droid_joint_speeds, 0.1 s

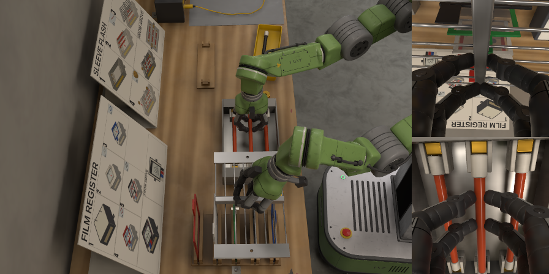R joints -31 24 44 36 133 129 -20, 547 83 62, 0 -1 -100, -100 -8 0, 6, tips 19 -11 145, 18 11 146, -18 11 145, -18 -11 146. L joints 32 1 70 65 137 143 15, 550 424 253, 47 3 -88, -9 100 -1, 8, tips 18 12 146, 18 -12 146, -18 -5 143, -18 5 143. Torso joints 742. Base. Camera 540 963 1349, 9 -54 -84, -99 -9 -4

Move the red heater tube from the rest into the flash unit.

[0.00, 0.03, -0.08, 0.01, 0.05, -0.08, 0.05, 1.00, 0.000, 0.000, 0.000, 0.000, 0.000, 0.000, 0.000, 0.000, 0.000, 0.000, 0.000, 0.000, 0.00, 0.00, 0.00, 0.00, 0.00, 0.00, 0.00, 1.00, 0.000, 0.000, 0.000, 0.000, 0.000, 0.000, 0.000, 0.000, 0.000, 0.000, 0.000, 0.000, 0.000, 0.000, 0.000, 0.00]
